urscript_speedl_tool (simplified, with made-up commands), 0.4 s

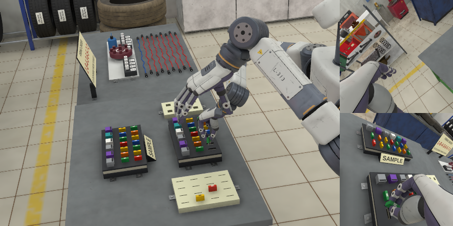R 69 960 1508, -2 100 0, -84 -1 54, 4, tips 15 37 124, 24 55 125, 6 57 125, -10 42 56, -22 42 51. L 38 557 985, 0 100 0, 100 0 3, 96, tips 15 12 123, 21 -106 124, 4 -106 125, -13 -107 122, -28 -104 102. Base. Camera 1922, -4 49 87, 100 8 0

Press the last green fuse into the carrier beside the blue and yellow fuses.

right: speedl(in_tool([-0.146, 0.117, 0.013, 0.01, -0.04, 1.71]), a=5)
right: rq_move(255)
right: set_thumb([0.000, 0.000, 0.000])
right: set_index([0.000, 0.000, 0.000])
right: set_middle([0.000, 0.000, 0.000])
right: set_ring([0.000, 0.000, 0.000])
right: set_little([0.000, 0.000, 0.000])
left: speedl(in_tool([0.000, 0.000, 0.000, 0.00, 0.00, 0.00]), a=5)
left: rq_move(0)
left: set_thumb([0.000, 0.000, 0.000])
left: set_index([0.000, 0.000, 0.000])
left: set_middle([0.000, 0.000, 0.000])
left: set_ring([0.000, 0.000, 0.000])
left: set_little([0.000, 0.000, 0.000])
set_base([0.000, 0.000, 0.000])
